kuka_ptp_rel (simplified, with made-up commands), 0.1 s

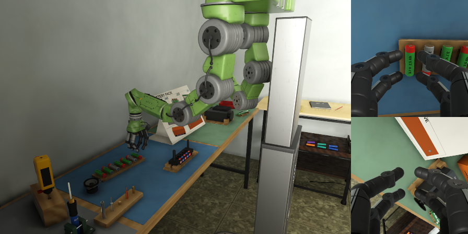R joints 41 -25 43 110 54 -140 54, 358 -434 216, 26 -22 -94, 72 -61 34, 14, tips 18 -15 147, 18 15 146, -18 15 147, -18 -15 146. L joints -11 6 32 62 42 -123 -45, 527 108 71, 0 0 -100, 15 99 0, 20, tips 18 18 146, 18 -18 146, -18 -18 147, -18 18 147. Torso joints 786. Base. Camera -221 1023 599, 48 -82 -30, -87 -50 -2

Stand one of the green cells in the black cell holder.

R: GRIP(14.7)
L: PTP_REL {A1 -0.01, A2 0.37, A3 -0.70, A4 -0.36, A5 -0.62, A6 1.06, A7 -0.61}
L: GRIP(19.7)
